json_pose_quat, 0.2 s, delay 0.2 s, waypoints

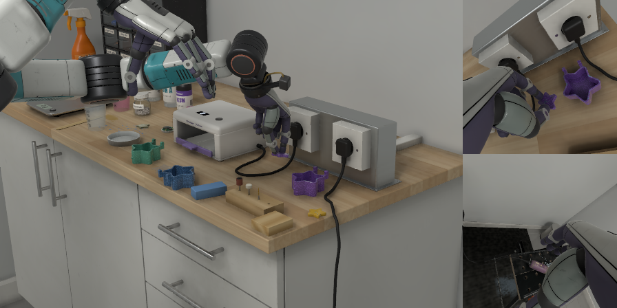R 498 2 342, 0 0 -100, 100 0 0, 93, tips 15 -10 122, 21 103 119, 4 105 123, -13 105 119, -28 101 98. L 603 451 86, -11 -20 -97, -45 -86 23, 0, tips 23 -53 116, 21 -84 123, 7 -36 87, -9 -32 81, -18 -32 72. Camera 722 -1047 627, -13 93 -34, 99 12 -3
{"right": {"position": [0.498, 0.002, 0.342], "rotation": [0.000, 0.706, 0.708, 0.000], "gripper": 0.093, "thumb": [0.015, -0.010, 0.122], "index": [0.021, 0.103, 0.119], "middle": [0.004, 0.105, 0.123], "ring": [-0.013, 0.105, 0.119], "little": [-0.028, 0.101, 0.098]}, "left": {"position": [0.603, 0.451, 0.086], "rotation": [0.113, 0.964, -0.239, -0.029], "gripper": 0.000, "thumb": [0.023, -0.053, 0.116], "index": [0.021, -0.084, 0.123], "middle": [0.007, -0.036, 0.087], "ring": [-0.009, -0.032, 0.081], "little": [-0.018, -0.032, 0.072]}}

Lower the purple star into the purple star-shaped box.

{"right": {"position": [0.497, 0.001, 0.342], "rotation": [0.000, 0.707, 0.707, 0.000]}, "left": {"position": [0.658, 0.434, 0.073], "rotation": [0.134, 0.971, -0.197, -0.029], "gripper": 0.001, "thumb": [0.023, -0.055, 0.115], "index": [0.021, -0.081, 0.123], "middle": [0.006, -0.036, 0.088], "little": [-0.018, -0.032, 0.073]}}
